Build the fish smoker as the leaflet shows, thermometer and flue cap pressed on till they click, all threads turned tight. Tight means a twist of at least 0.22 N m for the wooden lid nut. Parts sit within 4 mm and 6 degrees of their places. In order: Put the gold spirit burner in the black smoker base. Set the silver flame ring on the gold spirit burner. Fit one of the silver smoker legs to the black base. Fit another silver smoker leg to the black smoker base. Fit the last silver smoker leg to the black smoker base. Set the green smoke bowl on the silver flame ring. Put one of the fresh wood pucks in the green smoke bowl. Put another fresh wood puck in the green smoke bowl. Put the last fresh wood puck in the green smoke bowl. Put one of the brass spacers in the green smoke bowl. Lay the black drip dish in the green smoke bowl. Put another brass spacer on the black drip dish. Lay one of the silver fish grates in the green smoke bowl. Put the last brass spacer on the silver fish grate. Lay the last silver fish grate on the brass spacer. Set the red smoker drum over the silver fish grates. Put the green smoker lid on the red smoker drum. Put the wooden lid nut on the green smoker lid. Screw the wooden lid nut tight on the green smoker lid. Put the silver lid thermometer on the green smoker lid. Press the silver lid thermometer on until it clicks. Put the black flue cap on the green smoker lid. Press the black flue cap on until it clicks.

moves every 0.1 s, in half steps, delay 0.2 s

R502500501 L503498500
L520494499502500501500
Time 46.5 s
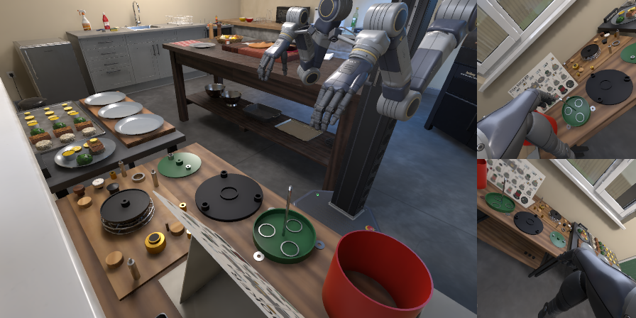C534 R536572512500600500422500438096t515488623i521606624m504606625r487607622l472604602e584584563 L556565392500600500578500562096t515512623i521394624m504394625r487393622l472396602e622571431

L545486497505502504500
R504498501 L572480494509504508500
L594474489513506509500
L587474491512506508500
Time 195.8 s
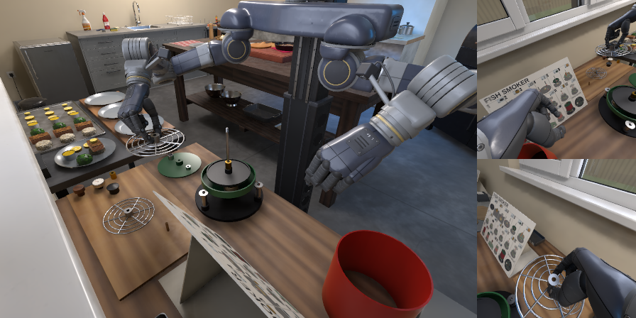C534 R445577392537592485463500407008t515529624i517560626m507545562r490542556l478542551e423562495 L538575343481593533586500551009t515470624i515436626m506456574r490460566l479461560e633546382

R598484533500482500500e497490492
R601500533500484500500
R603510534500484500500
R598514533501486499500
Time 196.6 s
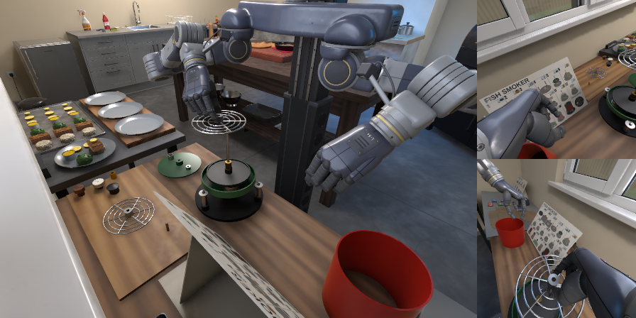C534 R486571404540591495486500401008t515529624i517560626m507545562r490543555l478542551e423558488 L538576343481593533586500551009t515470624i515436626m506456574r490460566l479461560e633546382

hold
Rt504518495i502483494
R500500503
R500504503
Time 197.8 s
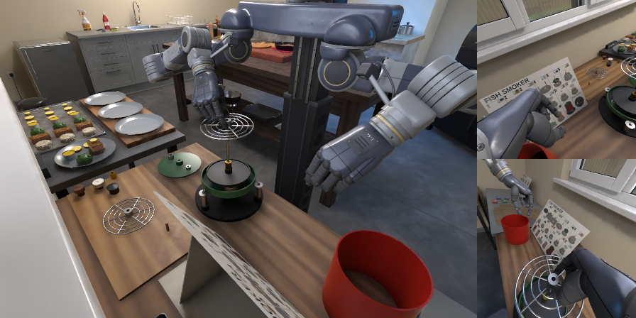C534 R490575405539592497488502401008t517529624i516561626m507545562r490543555l478542551e423559486 L538575343481593533586500551009t515470624i515436626m506456574r490460566l479461560e633546382

R500510503t501517495
R500510503
R500508503
R502508504
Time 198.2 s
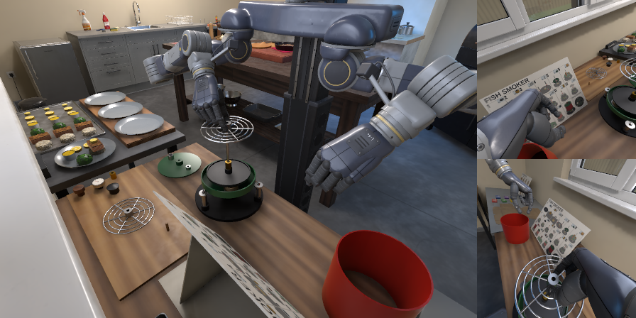C534 R490577405539592497488502401008t517529624i516561626m507545562r490543555l478542551e423561487 L538575343481593533586500551009t515470624i515436626m506456574r490460566l479461560e633546382

R502508504
R500508503
hold
R500500503
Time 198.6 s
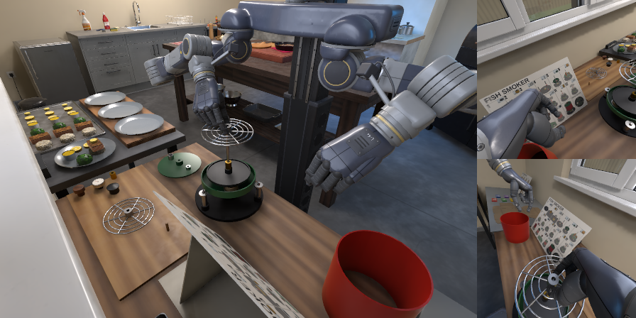C534 R490579405539592497488502401008t517529624i516561626m507545562r490543555l478542551e424562487 L538575343481593533586500551009t515470624i515436626m506456574r490460566l479461560e633546382

hold
hold
R500520503
R500542503501500501500
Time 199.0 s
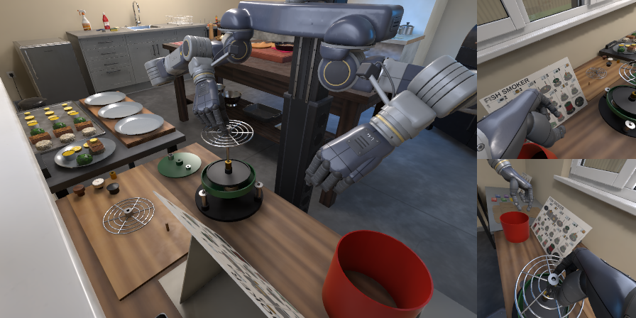C534 R490580405539592497488502401008t517529624i516561626m507545562r490543555l478542551e424563488 L538575343481593533586500551009t515470624i515436626m506456574r490460566l479461560e633546382

R500560503e509530520
R500570503e512536525
R502572504499500501500e513538527
R500566506e516538524
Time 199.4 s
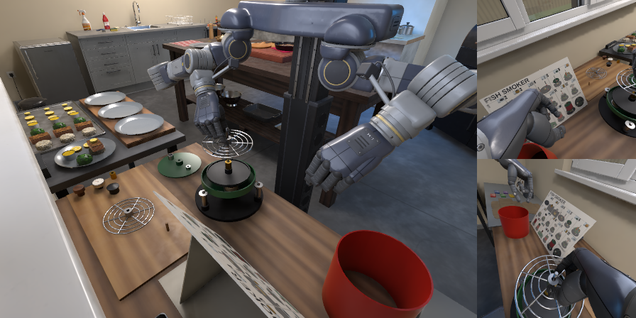C534 R490591405539592498488503401008t517529624i516561626m507545562r490543555l478542551e425567490 L538575343481593533586500551009t515470624i515436626m506456574r490460566l479461560e633546382

R499544504
R500524503
R500514503
R500508503
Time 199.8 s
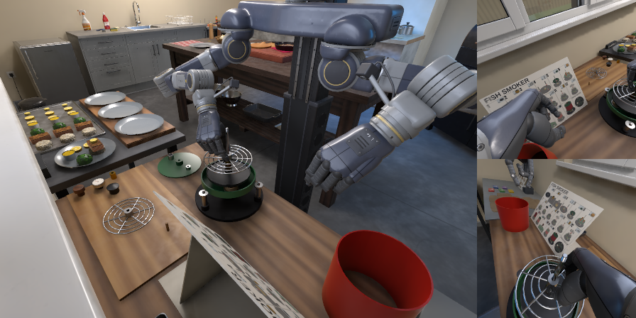C534 R490603405539592497488502401008t517529624i516561626m507545562r490543555l478542551e428575495 L538575343481593533586500551009t515470624i515436626m506456574r490460566l479461560e633546382

hold
R500500503
hold
hold
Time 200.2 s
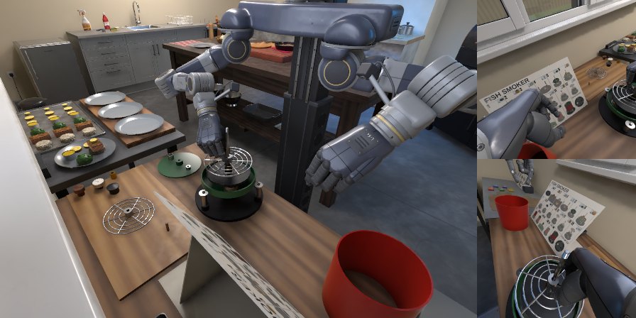C534 R490605405538592497488502401008t517529624i516561626m507545562r490543555l478542551e429577496 L538575343481593533586500551009t515470624i515436626m506456574r490460566l479461560e633546382

Rt500513496i501486495
Rt500504499i500495499
Rt500499500i500501500
Rt501498500i501502500
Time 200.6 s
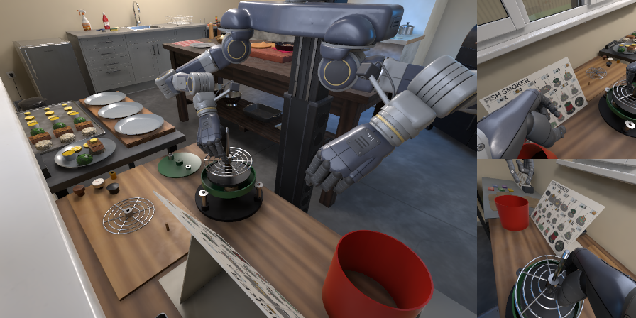C534 R490605405538592497488502401009t516529624i515561626m507545562r490543555l478542551e429577496 L538575343481593533586500551009t515470624i515436626m506456574r490460566l479461560e633546382

Rt500497500i500503500
Rt500498500
Rt500499500i500503500m500500501r500499501l500500501
Rt500502500i500502500m500500503r500498504l501498503
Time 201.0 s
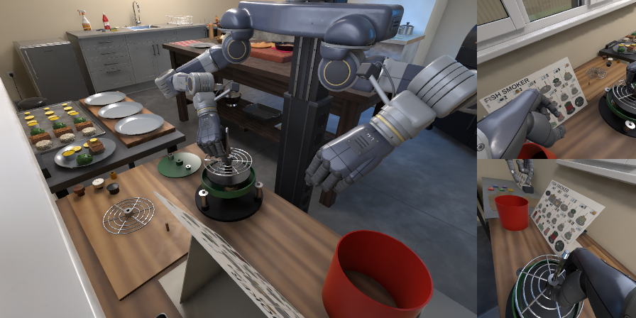C534 R490605405538592497488502401014t516525625i516564626m507545562r490543555l478542551e429577496 L538575343481593533586500551009t515470624i515436626m506456574r490460566l479461560e633546382

Rt499499500i499504500m500499508l501497504
Rm500499508r500499506l500499503
R500498503l500500502
Rm500499503r500500502l500500502
R500496503t499497500i500502500m500500502r500500502
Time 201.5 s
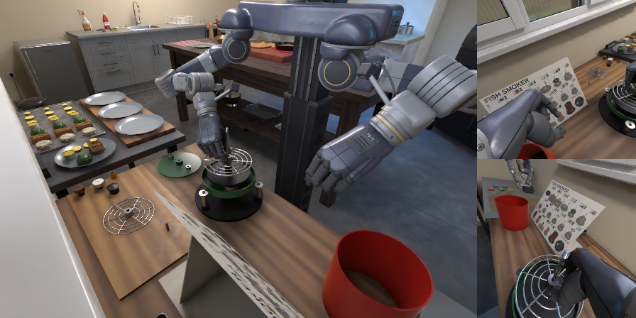C534 R490605405538592497488502401016t516525625i515569626m507544569r490541560l478540555e429577496 L538575343481593533586500551009t515470624i515436626m506456574r490460566l479461560e633546382

R496488504m500500502r500500502l500500502
R489474506t500498500i500502500m499501502r500500502
R475450506t500498500i500502499r500500502l501500502
R456436508m500500501
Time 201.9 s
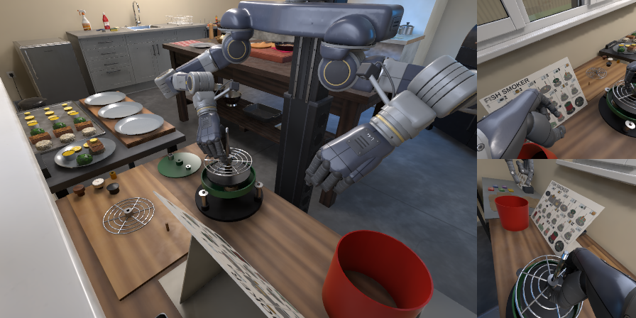C534 R489604405538592497488502401019t515523625i515571626m507543573r490541564l478540557e429576496 L538575343481593533586500551009t515470624i515436626m506456574r490460566l479461560e633546382

R431456514502500504500r500499501e487464534
R410488519500500508500l500499501e496478554
R404516522500500511500e506498561
R404532522502500513500e510504556
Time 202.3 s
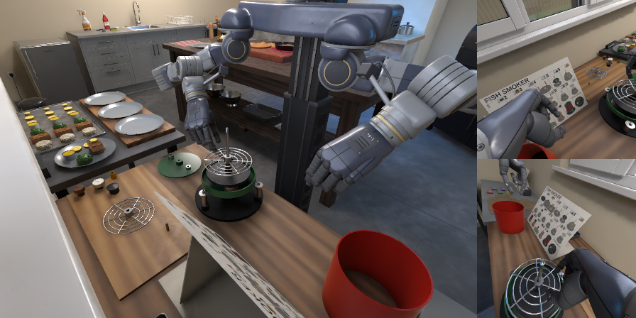C534 R479593407537593498487502401022t515521624i515572625m506544574r490541566l479540559e426569500 L538575343481593533586500551009t515470624i515436626m506456574r490460566l479461560e633546382

R404536522502500513500e512504548
R404536519500500514500t500501500i500501500e512506542
R404536519500502514500t500506499i500496500m500500499r500500499e511504535
R406536521502502513500t500501500i500499500m499500500r500501500
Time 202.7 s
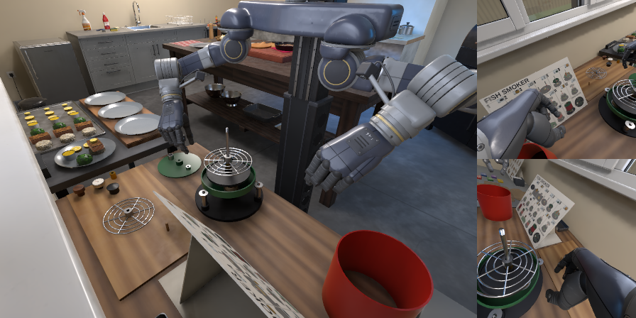C534 R457599412529596498487502401022t515521624i515573625m506543574r490540566l478539560e428569513 L538575343481593533586500551009t515470624i515436626m506456574r490460566l479461560e633546382

R407536522502500513500t500505499i500496499m500500499
R406536521500500514500t500498500i500501500m500500501
R404536522500500514500e506502514
R406536521500502514500t500498501e503500508
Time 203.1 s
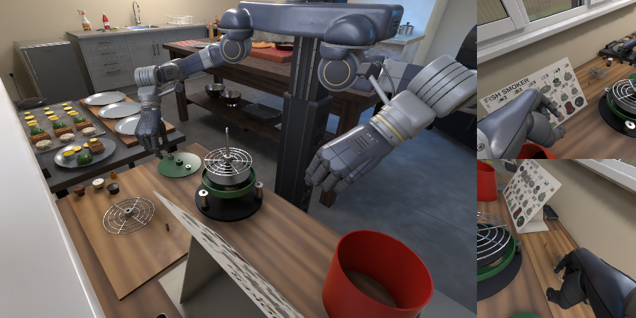C534 R436607416519598499486502401017t515524624i515571625m506543574r490541566l478539560e431571519 L538575343481593533586500551009t515470624i515436626m506456574r490460566l479461560e633546382

R406536521500502514500i500500501r500499500e503504503
R406536521500500514500i500501500e501506496
R406536521500500514500i500499500e498504490
R406536521502502513500i500498500
